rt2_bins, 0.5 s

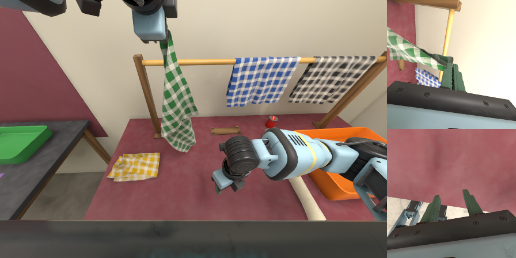R 299 -115 951, 0 1 -100, 44 -90 -1, 50. L 505 75 1385, 88 0 -47, 47 0 88, 2. Base. Head 0 45. Camera 114 0 1431, 71 0 -70, 0 -100 0

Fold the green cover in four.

0 152 106 159 151 119 163 140 128 128 128 128 128 128 255 128 128 128 128 128
